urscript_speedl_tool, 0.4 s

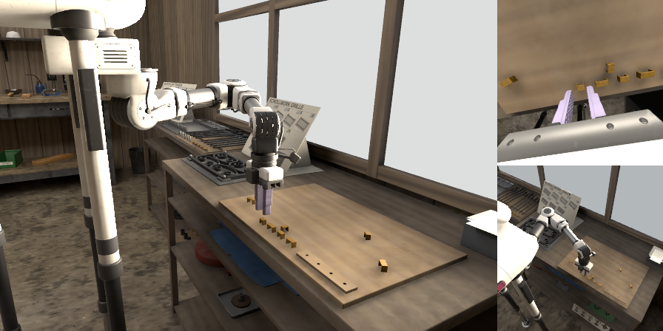R 43 376 883, 0 100 0, 49 0 -87, 26. Base. Camera 434, 0 28 96, 100 -1 0

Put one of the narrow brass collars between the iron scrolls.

speedl(in_tool([0.001, 0.002, 0.039, 0.00, 0.00, 0.02]), a=5)
rq_move(195)
set_base([0.000, 0.000, 0.000])
